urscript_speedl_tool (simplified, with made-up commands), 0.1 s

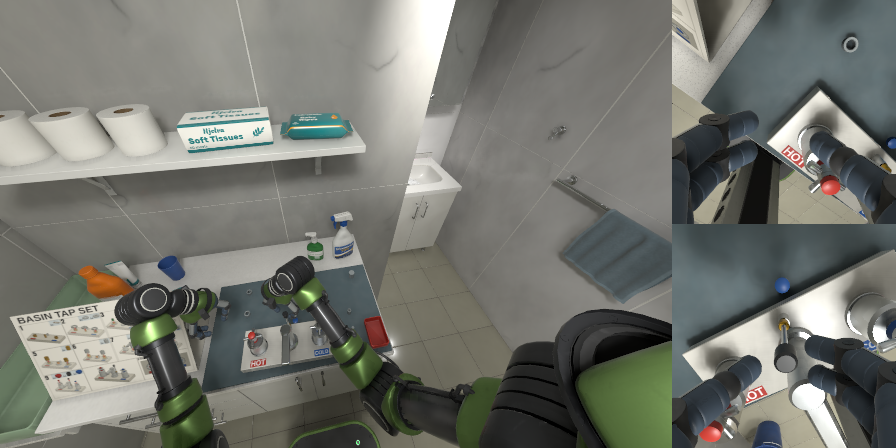R -166 702 333, 2 100 -1, 98 -2 -21, 30, tips 0 -24 145, 12 23 146, -12 24 146. L -362 679 281, 0 100 0, 69 0 72, 35, tips 0 27 146, 12 -26 147, -12 -26 146. Base. Camera 1792, 0 69 73, 100 0 0

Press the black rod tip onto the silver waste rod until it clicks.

right: speedl(in_tool([-0.003, 0.074, 0.009, 0.00, 0.00, 0.00]), a=5)
right: rq_move(188)
right: set_thumb([0.000, 0.000, 0.000])
right: set_index([0.000, 0.000, 0.000])
right: set_middle([0.000, 0.000, 0.000])
left: speedl(in_tool([0.000, 0.000, 0.000, 0.00, 0.00, 0.00]), a=5)
left: rq_move(183)
left: set_thumb([0.000, 0.000, 0.000])
left: set_index([0.000, 0.000, 0.000])
left: set_middle([0.000, 0.000, 0.000])
set_base([0.000, 0.000, 0.00])
